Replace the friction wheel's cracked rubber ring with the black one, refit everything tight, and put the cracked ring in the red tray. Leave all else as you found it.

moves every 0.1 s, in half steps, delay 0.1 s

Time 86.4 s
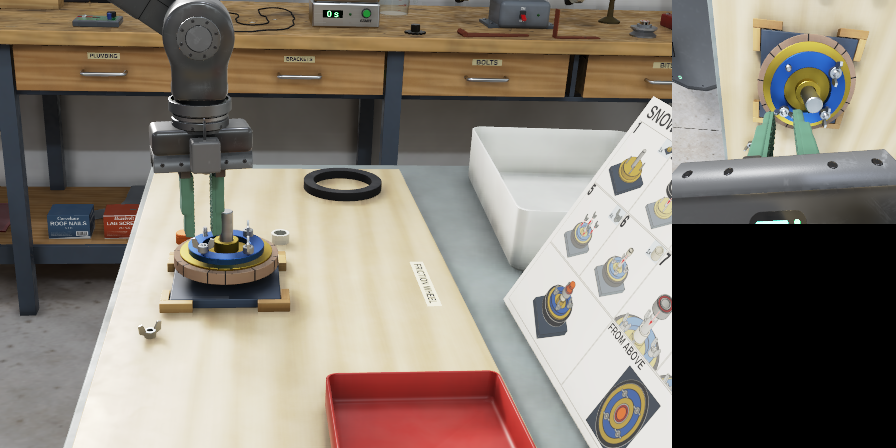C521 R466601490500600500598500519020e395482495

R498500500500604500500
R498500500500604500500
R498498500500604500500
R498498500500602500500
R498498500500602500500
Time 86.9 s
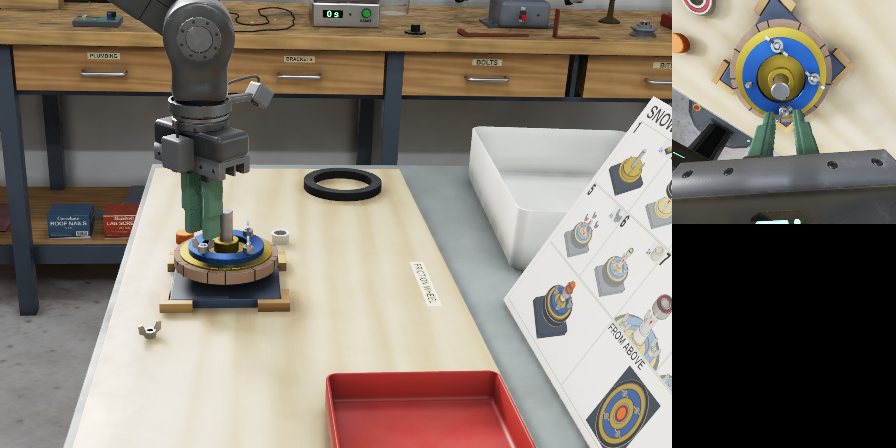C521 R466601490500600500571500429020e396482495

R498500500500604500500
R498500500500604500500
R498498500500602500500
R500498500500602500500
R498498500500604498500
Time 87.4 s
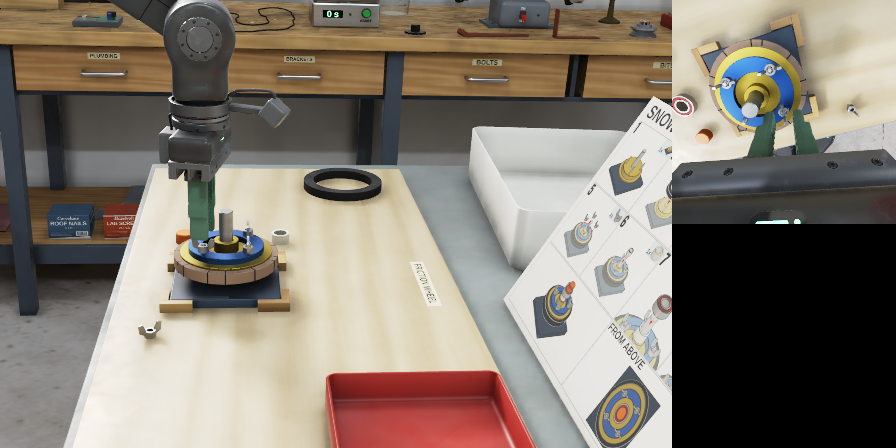C521 R466601490500600500482500402020e396482495

R498500502500604498500
R498498502500604500500
R500498500500602500500
R498500500500602500500
R498500500500604500500
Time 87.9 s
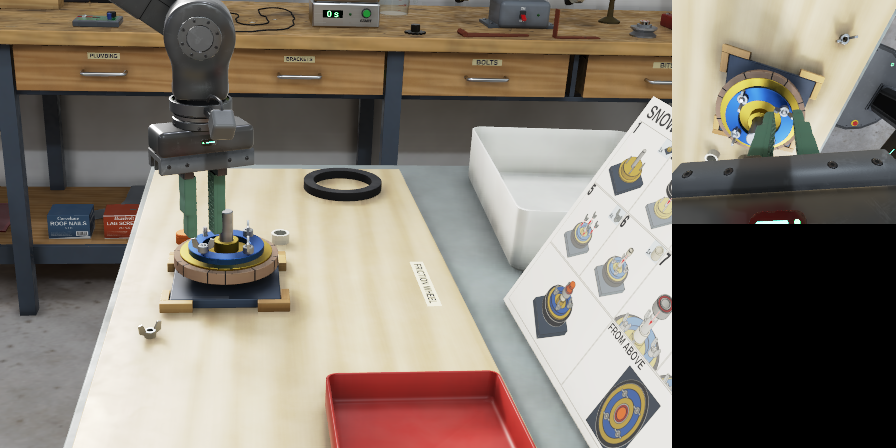C521 R466601490500600500408500460020e396482495

R498498500500604498500
R498498500500602498500
R498498500500602500500
R498500500500604500500
R498500500500604500500
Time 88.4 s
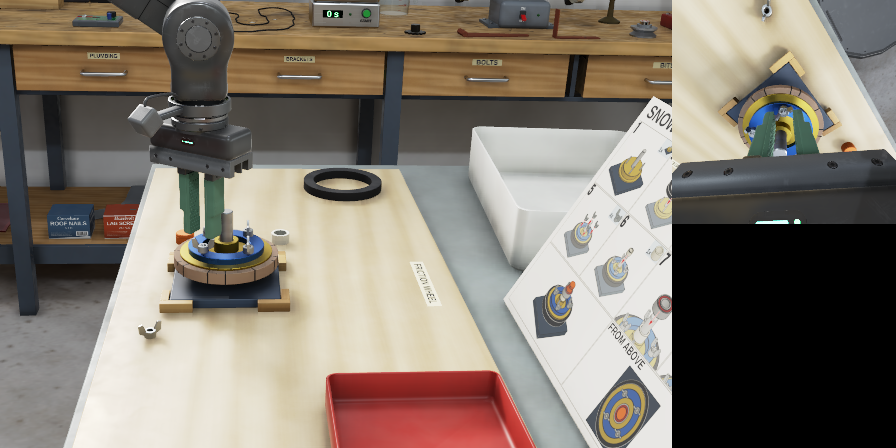C521 R466601490500600500416500554020e396482495

R498498500500596500500
R498498500500560500500
hold
hold
hold
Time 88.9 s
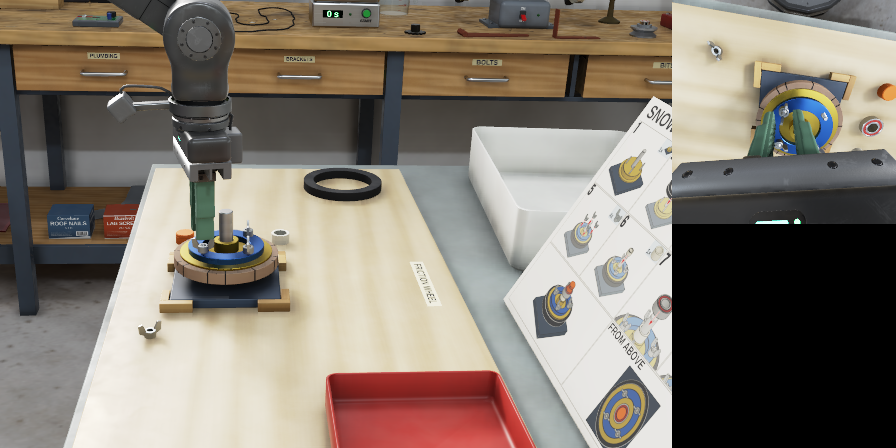C521 R466601490500600500467500594020e396482495

R500514500500500498500
R500528500
R498524500
R498514500
hold
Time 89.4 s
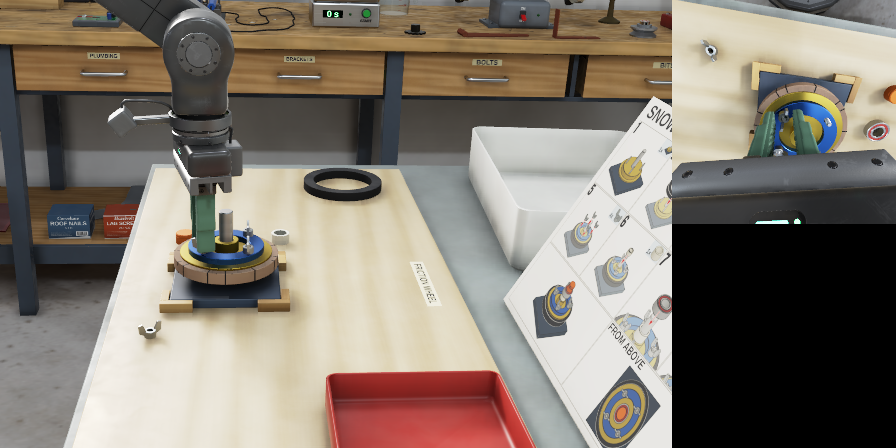C521 R466605490500600500467500594020e398483496

hold
R498498500500500500480
hold
hold
hold
hold
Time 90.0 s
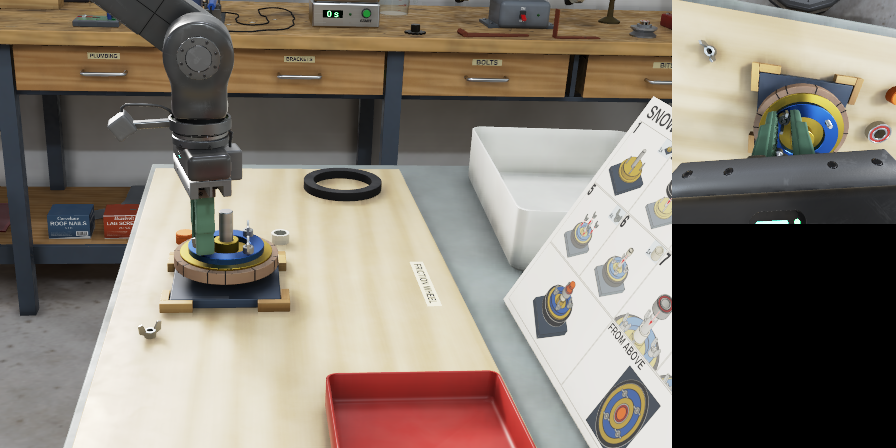C521 R466606490500600500467500594012e399484496

hold
R498500500500492500500
R498500500500456500500
R498500500500418500500
R498500500500400500500
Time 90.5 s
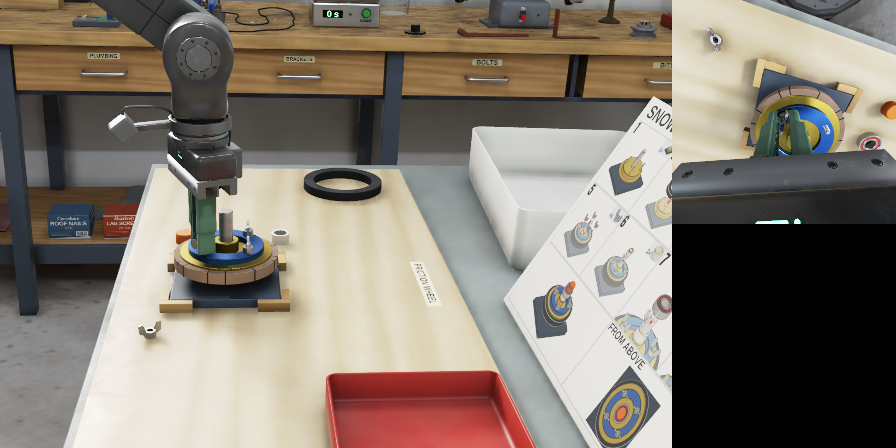C521 R466606490500600500446500584011e399484496

R498500500500396500500
R498500500500396500500
R498500500500396500500
R498500500500394500500
R498498500500394500500
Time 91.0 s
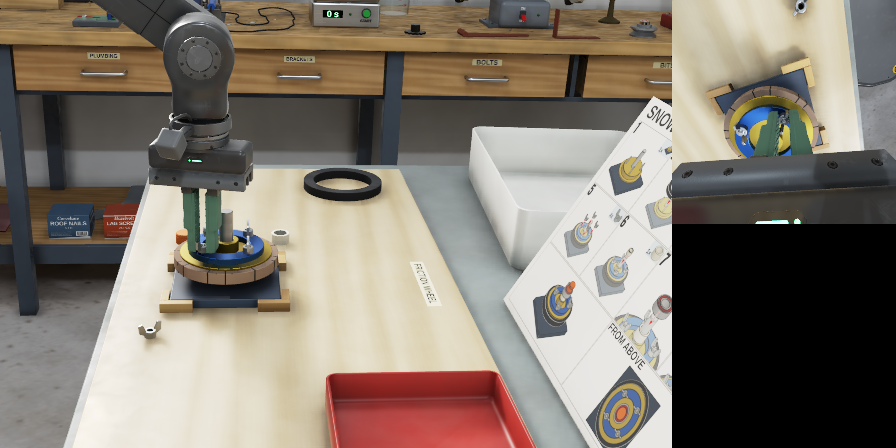C521 R466606490500600500400500502011e399484496

R498498500500396500500
R498498500500396500500
R498498500500396500500
R498498500500396500500
R498498500500396500500
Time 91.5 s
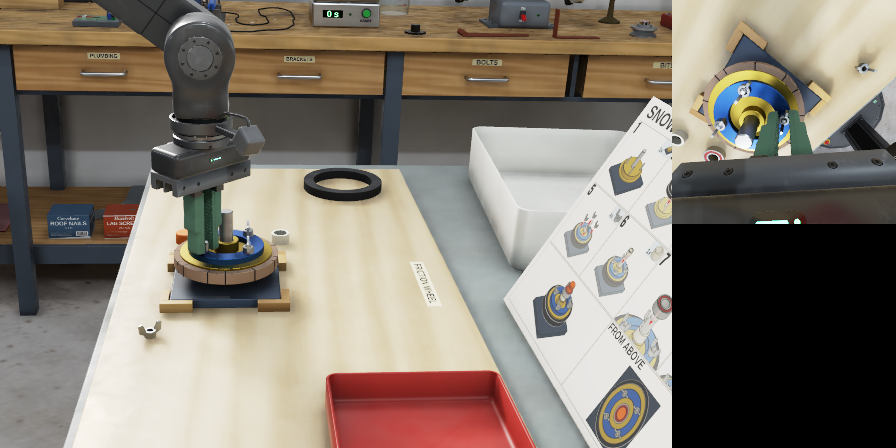C521 R466606490500600500435500424011e399484496

R498498500500394500500
R498498500500394500500
R498498500500396500500
R498498500500396500500
R498498500500396500500
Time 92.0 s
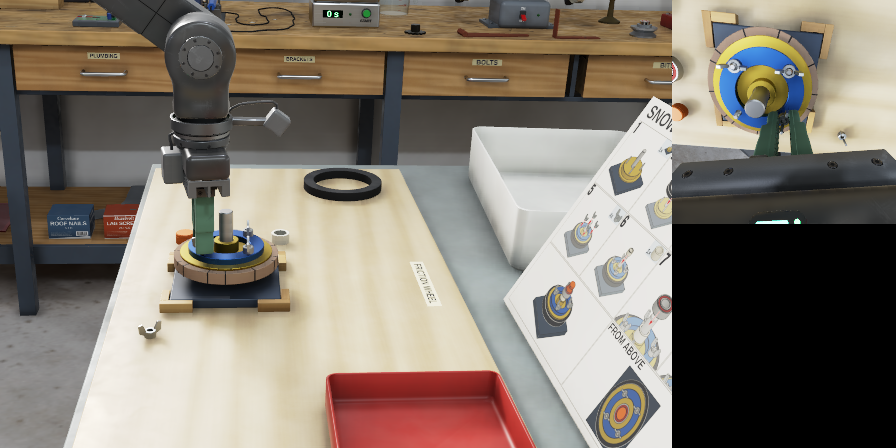C521 R466606490500600500538500407011e399484496

R498498500500396500500
R498498500500396500500
R498498500500394500500
R498498500500394500500
R498498500500396500500
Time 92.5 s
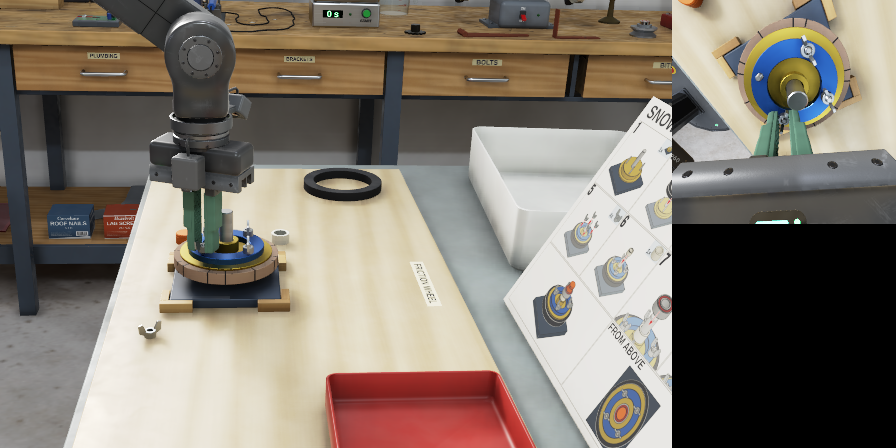C521 R466606490500600500596500471011e399484496

R498498500500396500500
R498498500500396500500
R498498500500396500500
R498498500500396500500
R498498500500394500500
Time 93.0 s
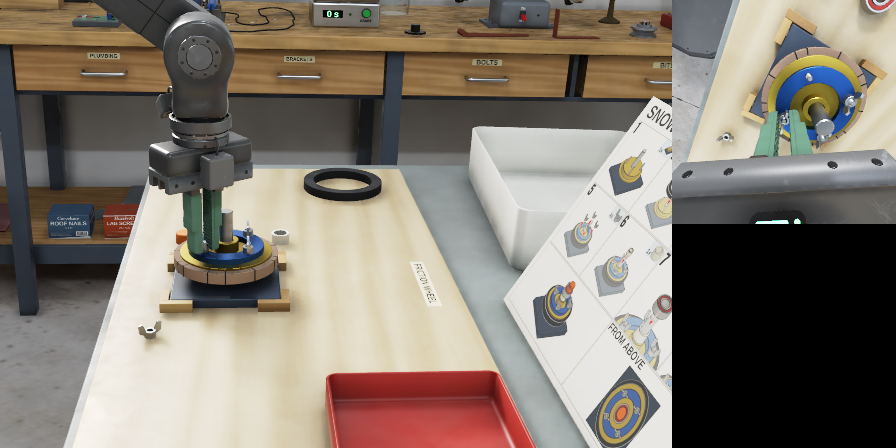C521 R466606490500600500577500564011e399484496

R498498500500394500500
R498498500500402500510
R498498500500440500509
R498498500500480500500
hold
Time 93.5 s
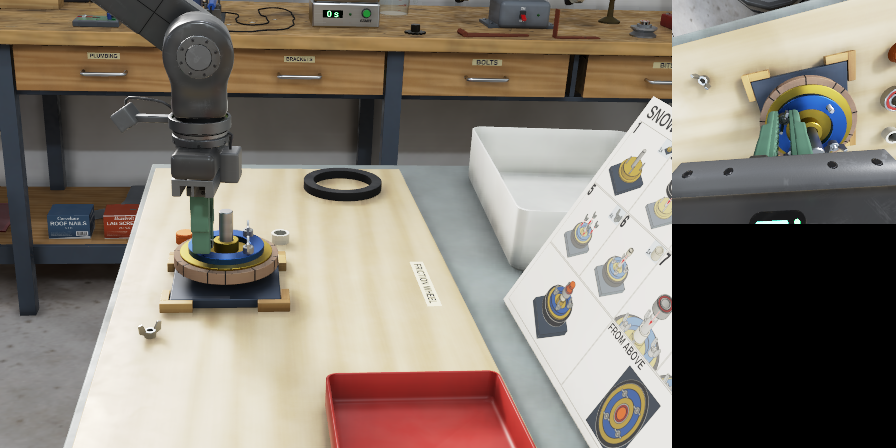C521 R466606490500600500501500600011e399483496

hold
hold
R498496500
R498480500500508500500
R498464500500520500500
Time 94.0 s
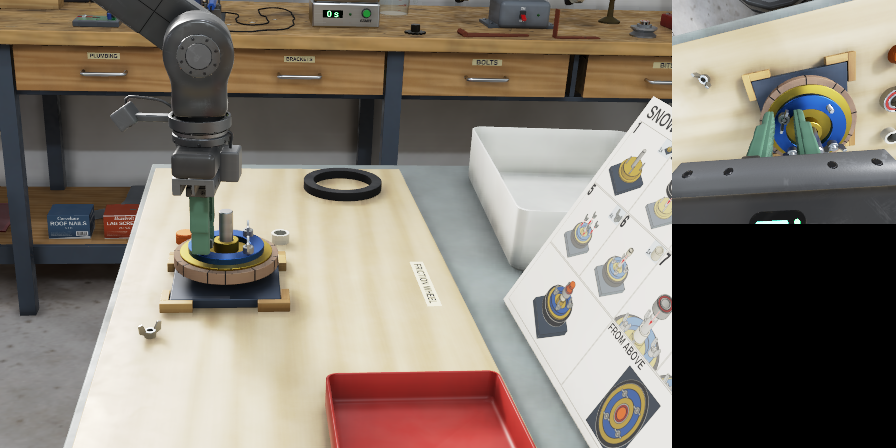C521 R466606490500600500501500600021e398483496

R498472500500552500500
R498490500500584500500
R500498500500598500500
R498500500500600500500
R498500500500600500500
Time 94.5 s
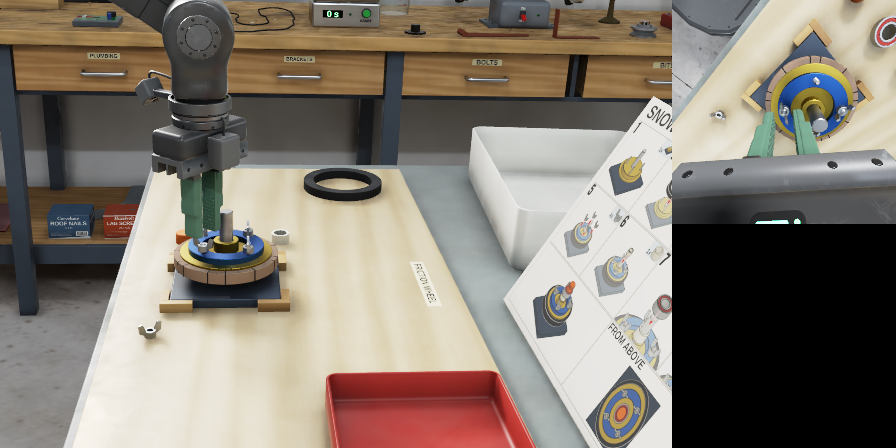C521 R466601490500600500563500578020e395482495

R498500500500600500500
R498498500500600500500
R498498500500600500500
R498498502500600500500
R498500502500600500500
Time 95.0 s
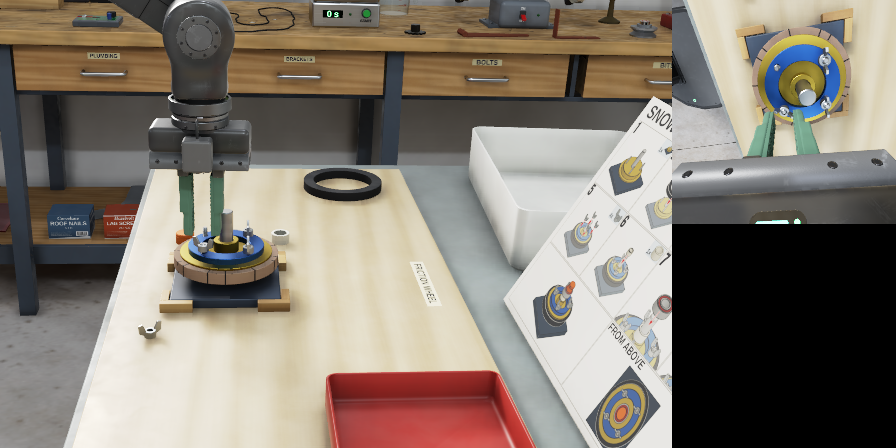C521 R466601490500600500600500495020e395482495

R498500500500600500500
R498498500500600500500
R498498500500600500500
R498498500500600500500
R498500500500600500500
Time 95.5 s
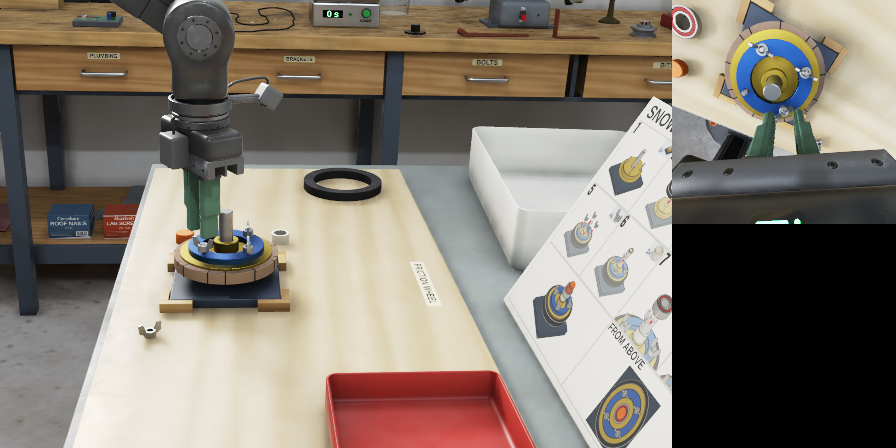C521 R466601490500600500554500416020e395482495

R500500500500600500500
R498500500500600500500
R498498500500602500500
R498498500500602500500
R498498500500592500500
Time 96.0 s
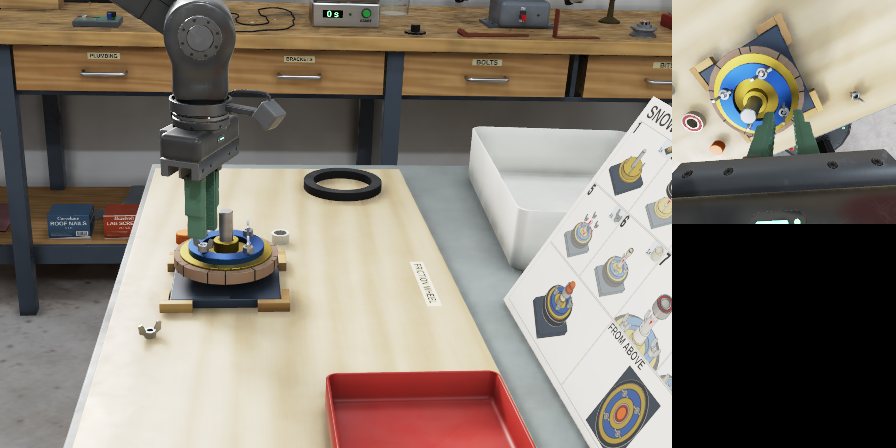C521 R466601490500600500472500404020e396482495

R498500500500558500500
hold
hold
hold
R498514500500502498500
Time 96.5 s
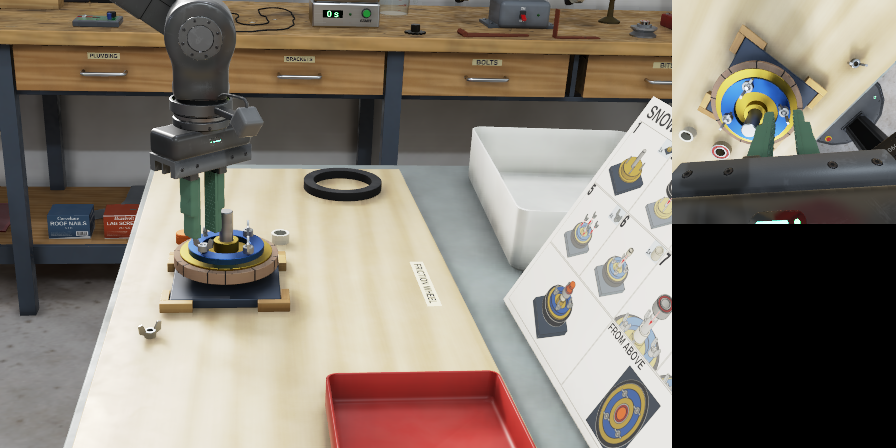C521 R466601490499600500433500426020e396482495

R498526500
R500524500
R500514500
hold
hold
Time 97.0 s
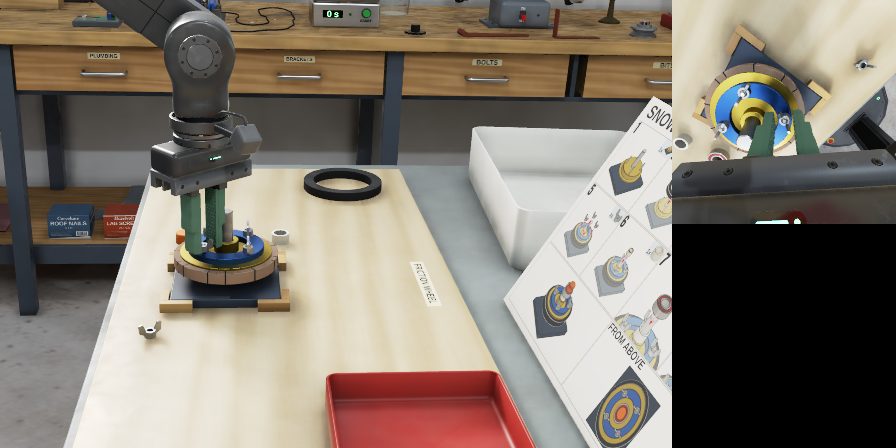C521 R466606490500600500432500427020e399484496

R498500502500500500480
hold
R498498500
hold
hold
hold
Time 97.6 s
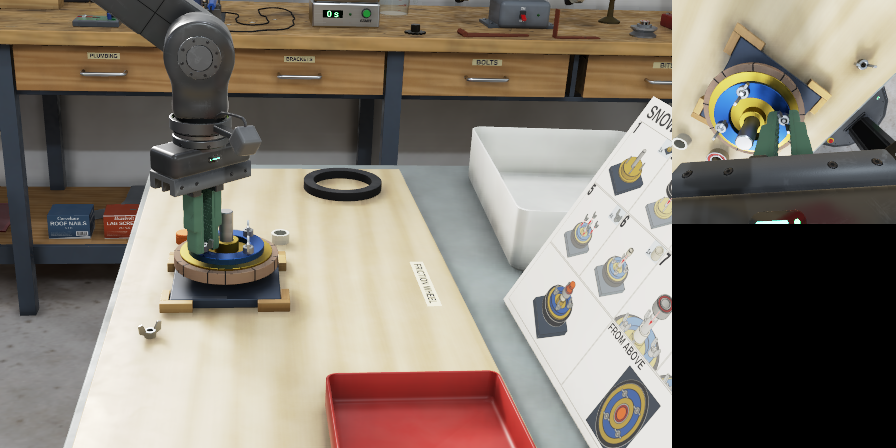C521 R466606490500600500432500427011e399484496

R498498500500494500500
R498498500500458500500
R498498500500418500500
R498498500500400500500
R498498500500398500500
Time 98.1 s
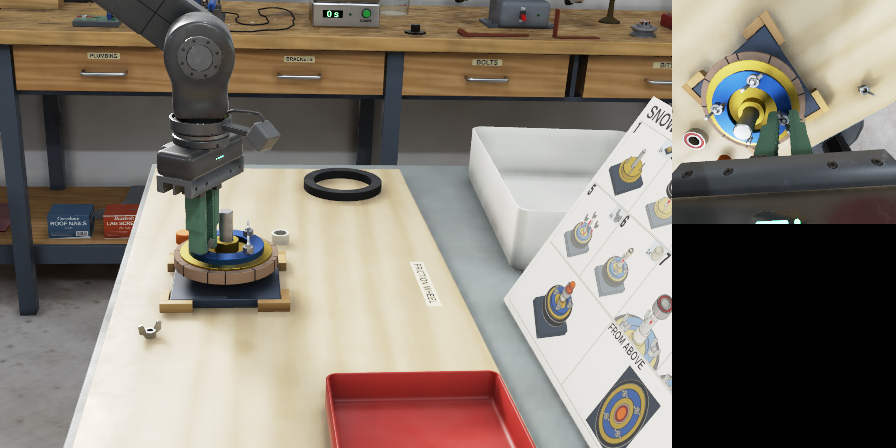C521 R466606490500600500458500409011e399484496

R498498500500398500500
R498498500500398500500
R498498500500398500500
R498498500500398500500
R498498500500396500500
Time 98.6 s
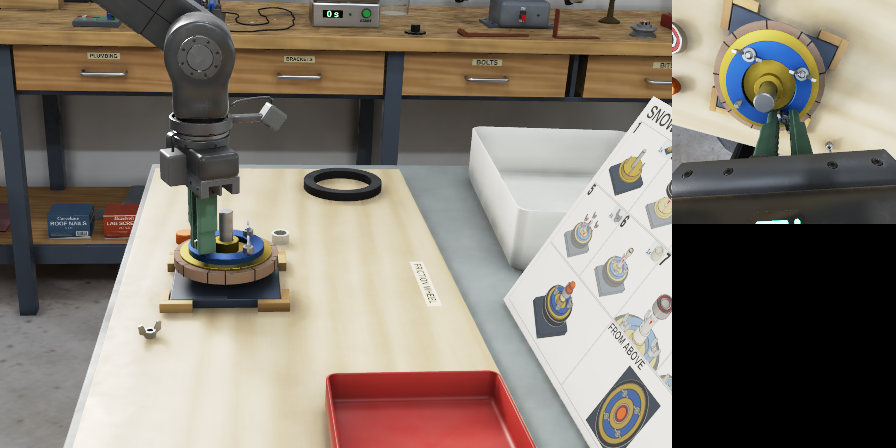C521 R466606490500600500559500419011e399484496

R498498500500396500500
R498498500500398500500
R498498500500398500500
R498498500500398500500
R498498500500398500500
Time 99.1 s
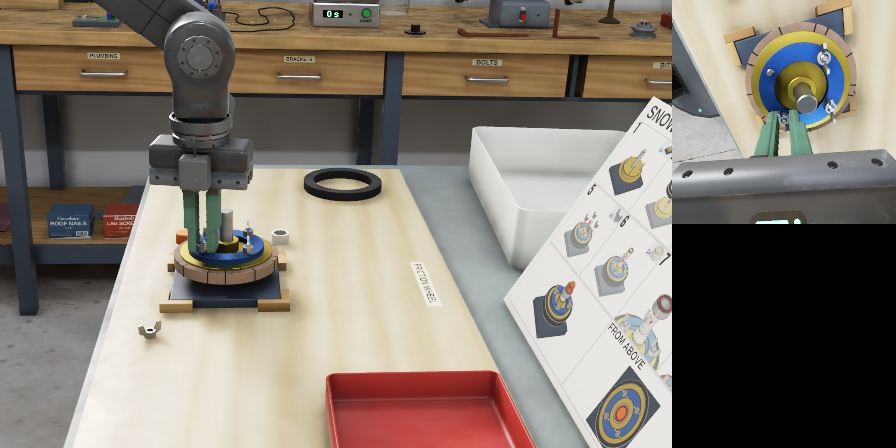C521 R466606490500600500600500503011e399484496

R498498500500398500500
R498498500500396500500
R498498500500396500500
R498498500500398500500
R498498500500398500500
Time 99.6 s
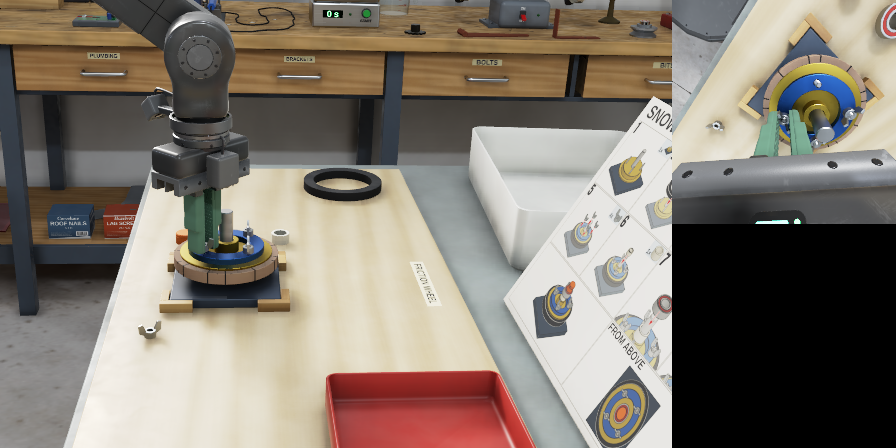C521 R466606490500600500553500584011e399484496

R498498500500404500510
R498498500500440500509
hold
hold
R498494500
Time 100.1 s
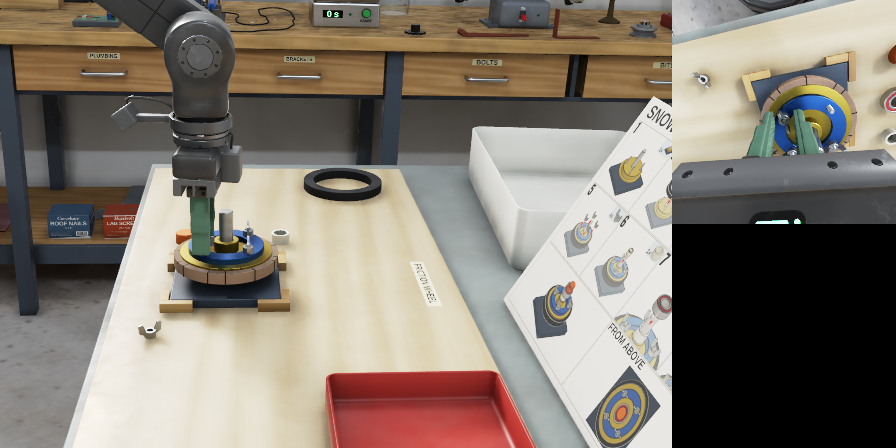C521 R466606490500600500501500600021e399484496

R498478500500508500500
R498464500500520500500
R498472500500554500500
R498490500500586500500
R498500500500600500500
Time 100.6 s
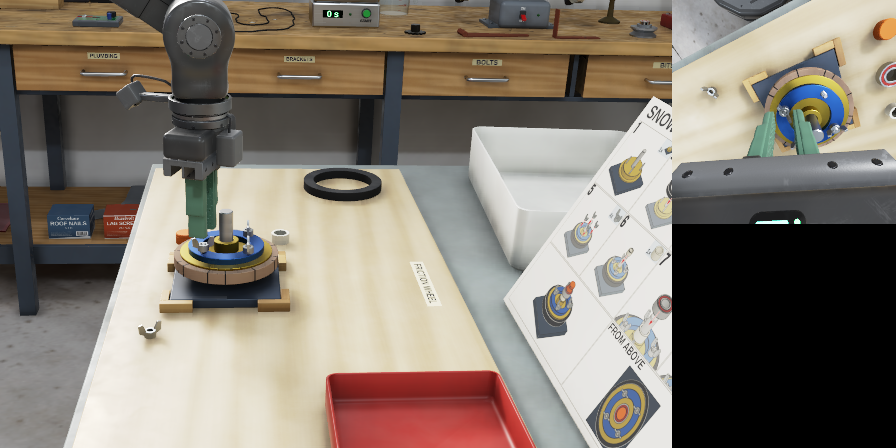C521 R466600490500600500530500595020e395482495

R498500500500604500500
R498500500500604500500
R498498500500602500500
R498498500500602500500
R498498502500604500500
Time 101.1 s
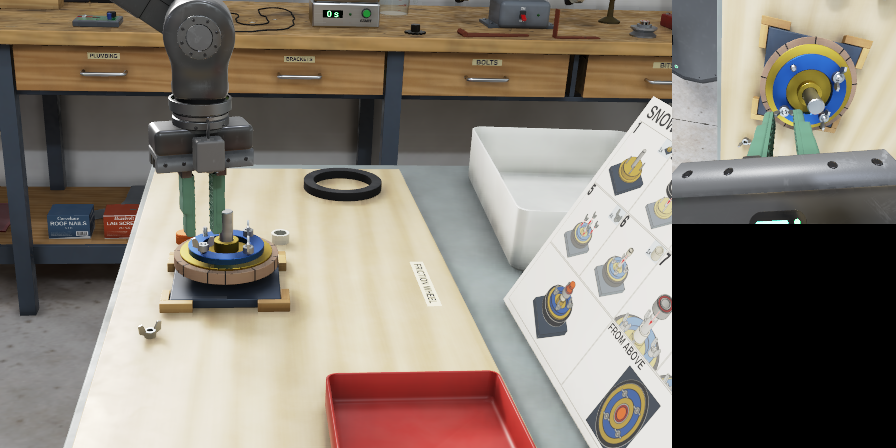C521 R466600490500600500596500529020e395482495

R498500502500604500500
R498500500500602500500
R498498500500602500500
R500498500500604500500
R500498500500604500500
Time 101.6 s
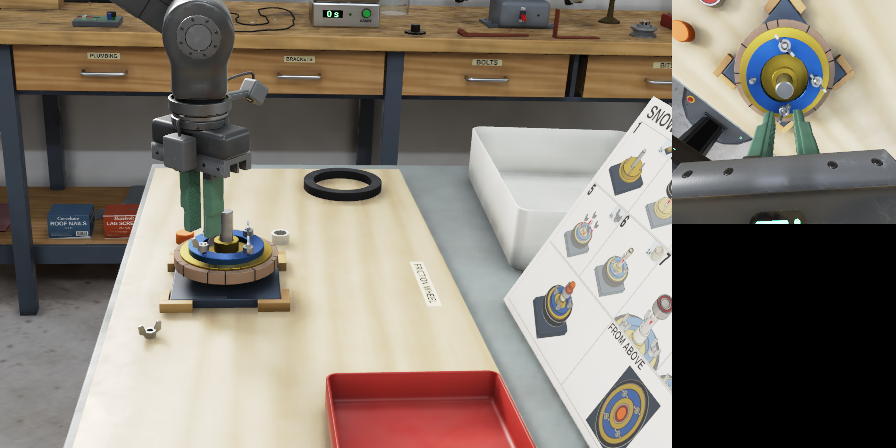C521 R466600490500600500578500437020e395482495

R498500500500604500500
R498500500500602500500
R498498500500602500500
R498498500500604500500
R498498500500604500500
